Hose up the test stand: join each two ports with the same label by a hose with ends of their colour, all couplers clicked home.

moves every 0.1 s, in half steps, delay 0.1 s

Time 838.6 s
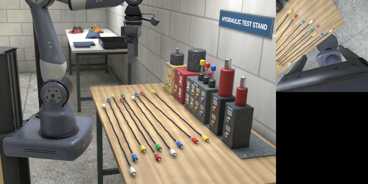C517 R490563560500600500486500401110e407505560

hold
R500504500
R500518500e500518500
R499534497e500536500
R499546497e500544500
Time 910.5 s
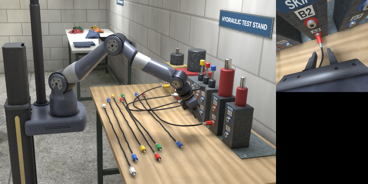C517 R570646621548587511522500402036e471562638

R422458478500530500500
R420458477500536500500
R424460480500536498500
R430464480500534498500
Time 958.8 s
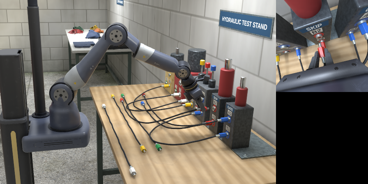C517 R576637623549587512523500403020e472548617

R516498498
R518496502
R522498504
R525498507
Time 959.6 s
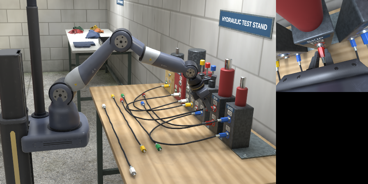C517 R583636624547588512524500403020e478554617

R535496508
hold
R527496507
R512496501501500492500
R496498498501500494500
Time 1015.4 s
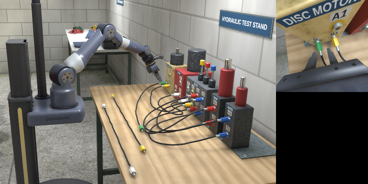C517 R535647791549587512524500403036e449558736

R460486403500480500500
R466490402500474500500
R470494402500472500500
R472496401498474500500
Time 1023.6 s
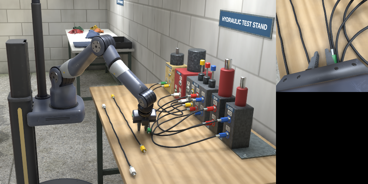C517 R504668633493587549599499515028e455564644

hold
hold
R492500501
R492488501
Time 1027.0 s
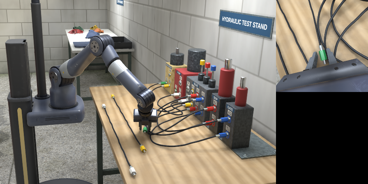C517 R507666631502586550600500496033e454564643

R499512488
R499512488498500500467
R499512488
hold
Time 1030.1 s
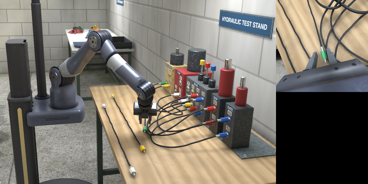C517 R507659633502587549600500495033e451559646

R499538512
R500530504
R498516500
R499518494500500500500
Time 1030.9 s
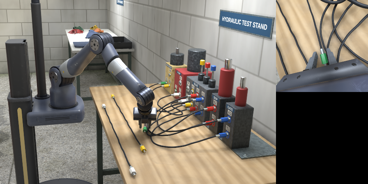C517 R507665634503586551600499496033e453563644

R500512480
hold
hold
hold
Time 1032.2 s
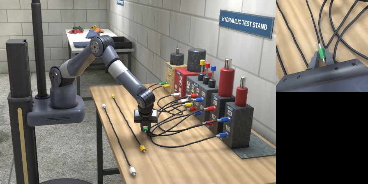C517 R508666631504586550600498496023e454565642

hold
hold
hold
hold
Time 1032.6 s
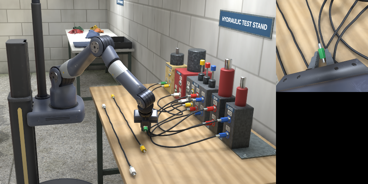C517 R508666631504586551600498495022e453565642

hold
hold
hold
hold
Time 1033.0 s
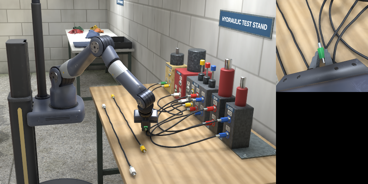C517 R508666630504586550600498496018e453565642

R487514493495500506518
hold
hold
hold
hold
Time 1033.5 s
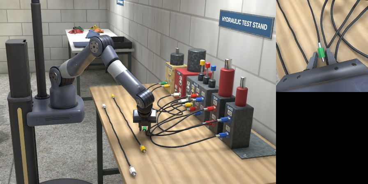C517 R507666630503586550600499496035e453565642

R499504494495502506500
R499492494495502508500
R499478494
R498462498
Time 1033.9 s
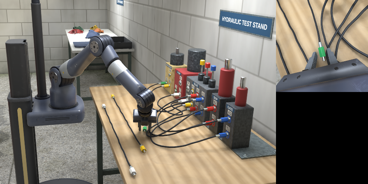C517 R507666630501587549600501496036e453565642

R498460500
R498468500
R498478500
R498488502
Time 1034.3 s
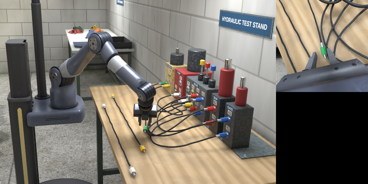C517 R507658629501588548600502495036e451561644

hold
hold
hold
R500498500500502498500
R500498500498508496500
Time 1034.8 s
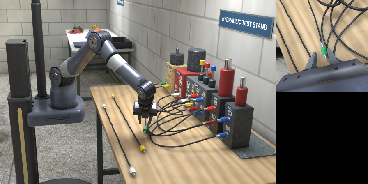C517 R507657629500588548600502495036e451560645

R502496500498520498500
R504492500500530498500
R504492500500536500500
R502492502500538500500
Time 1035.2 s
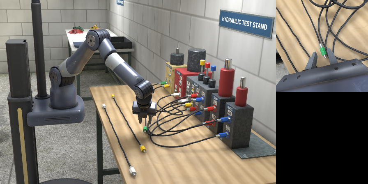C517 R507656629509588547598500482036e449557645

R502492502500538500500
R504492500500538500500
R504492500500538498500
R502492500500536498500
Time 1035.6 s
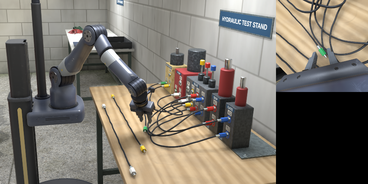C517 R508655629522588543589501454036e445552647

R502494502500536500500
R504494502500538500500
R504492502500538500500
R502494502500536500500
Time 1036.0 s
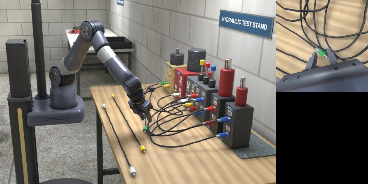C517 R509653630534588535572500431036e441548650

R502494502500536500500
R502494502500538500500
R502494502500538500500
R502496502500536498500
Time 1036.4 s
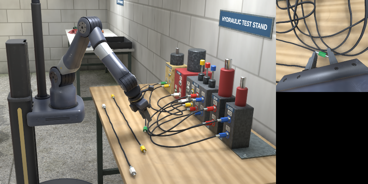C517 R510652630542588524549500413036e438543654

R502496502500536498500
R502496502500538500500
R502496502500538500500
R500496502500536500500
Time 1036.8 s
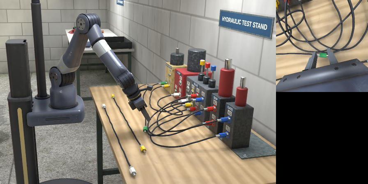C517 R511652630548587511522500402036e436540659

R500496502500536500500
R500498504500538500500
R500500504500538500500
R500500502500536498500
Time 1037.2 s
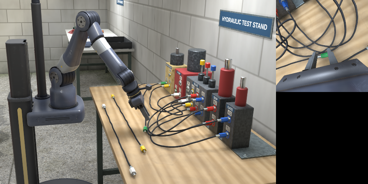C517 R511651631549587497493500400036e435538663

R500500502500536498500
R500500502500538500500
R500502504500538500500
R498502504500538500500
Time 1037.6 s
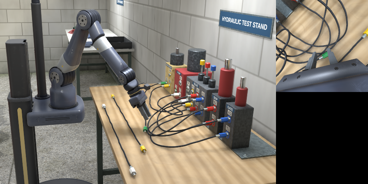C517 R511652631546587483466500406036e436537667

R498502502500538500500
R496504502500538500500
R496504502500538500500
R496504500500540498500
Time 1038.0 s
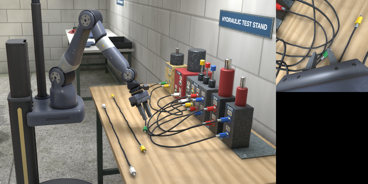C517 R510652632540587471441500419036e438537671

R496506500500540498500
R496506500502538500500
R496506502500538500500
R494506499500538500500
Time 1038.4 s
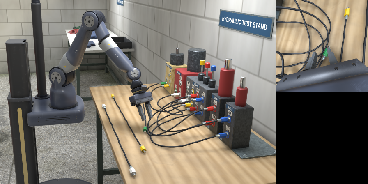C517 R510654632530587461420500440036e441539673

R494506499500538500500
R496504500500538500500
R494506501500536500500
R494506499500538500500
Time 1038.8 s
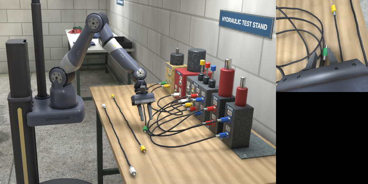C517 R509655631517587453406500466036e446541675

R494506499500538500500
R494506501500536500500
R494504499500532500500
R496504500500524500500
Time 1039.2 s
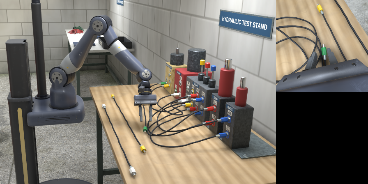C517 R508656632503587450400500494036e450544675

R498502500500512500500
R498500500500504500500
hold
hold
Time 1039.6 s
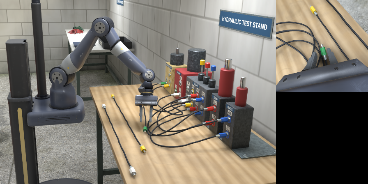C517 R507657631497587450400500505036e452546675

hold
hold
hold
R498500500
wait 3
R494500483500500500464
R492504465
R489510451
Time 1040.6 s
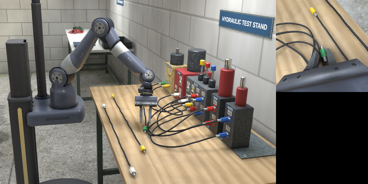C517 R507657629497587450400500505026e452546674

R489518449
R489532455
R493540469
R496534485
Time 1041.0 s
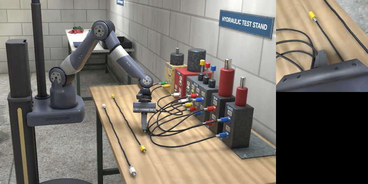C517 R505663619497587450400500505000e453549668

R498522496498502500531
R502510500
R504504500
R504500500
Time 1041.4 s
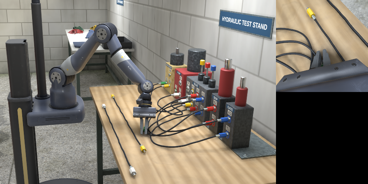C517 R505668617497586450400500506014e456553666

R506498503
R505498511
R502500520
R501500530
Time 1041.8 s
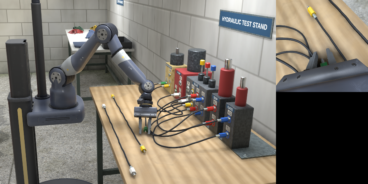C517 R506668619497586450400500506031e457553667

R502498536
R502498540
R500500538
R501498528
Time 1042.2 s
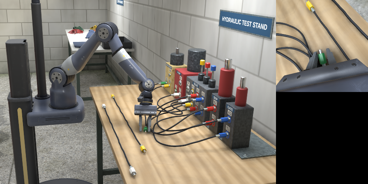C517 R507668627497586450400500506031e457552671

R500498518
R501498510
hold
hold
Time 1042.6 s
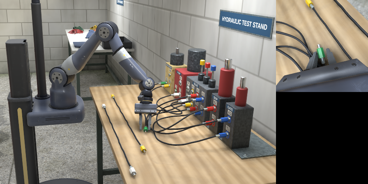C517 R507667630497586450400500506031e458552673

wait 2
R498500500502498498469
hold
R500500502
hold
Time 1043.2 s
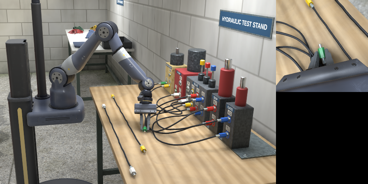C517 R507668630497587450400500506021e457551673

hold
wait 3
R490494499
R478484498
R464464502
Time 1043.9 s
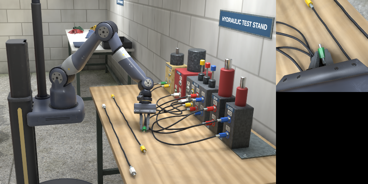C517 R505667630498587450400500505020e457551673

R454446513500496500500
R470436533500486500500
R497436550500476502500
R526446557500468502500
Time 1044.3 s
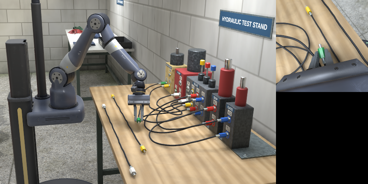C517 R499655635502587450400501498020e447542676

R546456563500464500500
R547468571500462500500
R540478579500462500500
R529486584502464498500
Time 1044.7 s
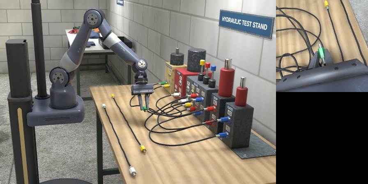C517 R508647650514587452404500471020e441537684

R523490587502464498500
R516492590500462500500
R513496590500462500500
R511498590502464500500
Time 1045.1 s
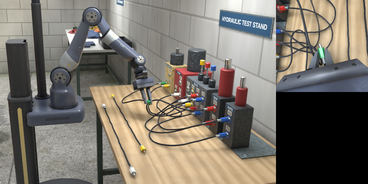C517 R512645670528587458417500445020e438535691

R509498589502464500500
R507498589500464500500
R508498591500462500500
R508500591502462500500
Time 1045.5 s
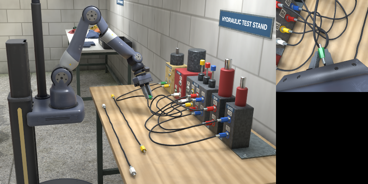C517 R514644690538587467435500424020e435534697

R506502591502464500500
R506502593502464500500
R509502589500464500500
R511504590500462500500
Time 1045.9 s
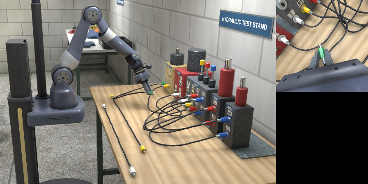C517 R516645710545587480459500409020e434534703

R511508590502462500500
R513510590502464500500
R519512587502464498500
R527518583500462498500
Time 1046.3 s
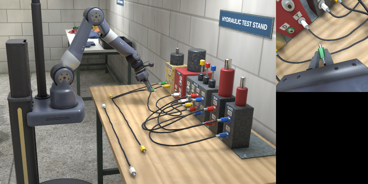C517 R519647730549587493487500401020e436536709

R536522578500462500500
R547524565502464500500
R557524550502468500500
R559518532500478500500
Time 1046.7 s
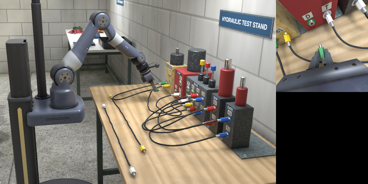C517 R529652747549587508515500401020e444543715

R554512520500488498500
R541506510
R530502505
R516498502
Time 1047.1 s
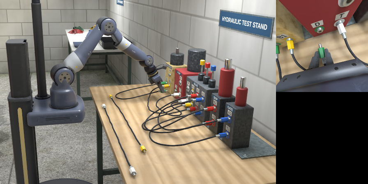C517 R540655752548587512523500403020e452550717

R506496501
hold
R498498498
hold
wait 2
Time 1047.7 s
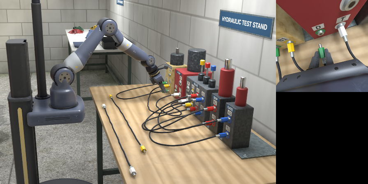C517 R541655752549587511523500403020e454552718

hold
hold
R498496498
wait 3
R507498493
R515498490500500502500
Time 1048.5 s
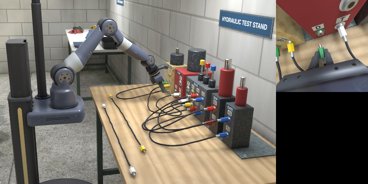C517 R542655752549587511523500403020e454551718

R521498490
R523500492
R521498496500498500500
R520496500
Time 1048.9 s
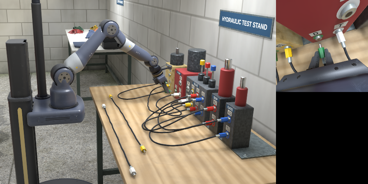C517 R547655750548587511523500403020e456554717

R520498500500500500500
R522498502
R526496505
R528496505500500496500
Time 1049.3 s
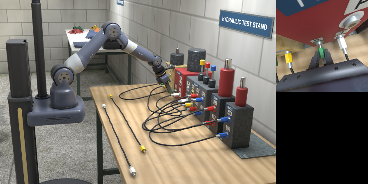C517 R551655751547588512524500403020e459557717

R532496505
R538496506
R532496505503502494500
R532494505
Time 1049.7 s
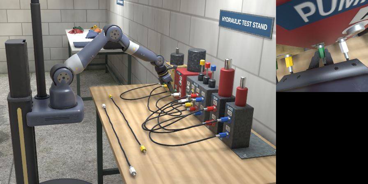C517 R554655752545588511524500403020e461560718

R532494505503500490500
R528494505
R512496501503500492500
R496496498503500494500
R492496495
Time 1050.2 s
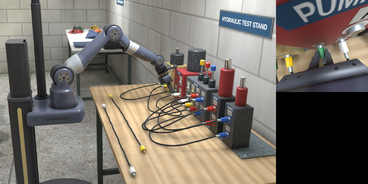C517 R554655752546588511524500403020e461560718

hold
R494496495
hold
R494496495500502500516
R496498496
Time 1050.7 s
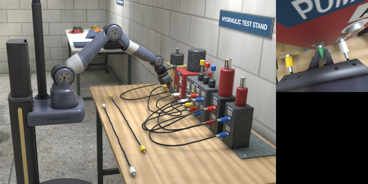C517 R554655752547587512524500403020e461558717

R498496498
R496490498
R488480497
R473466493
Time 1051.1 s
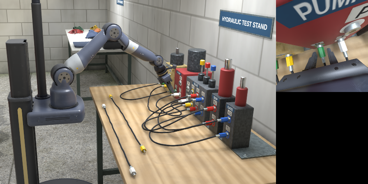C517 R553654751547587511523500403036e460558717

R459454492500498500500
R445458492500490500500
R434468495500480500500
R428478496500472500500
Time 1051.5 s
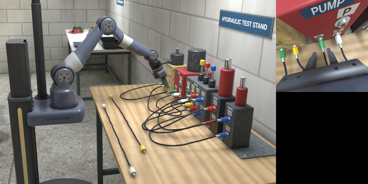C517 R543646750547587514528500404036e452549715

R426486498500466500500
R421492502500462500500
R423494504500462500500
R423496504500464500500
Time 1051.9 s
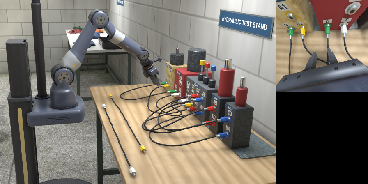C517 R526643750542587526552500415036e443540710

R421496504500464500500
R421498506500462500500
R421498508500462500500
R423500508500462500500
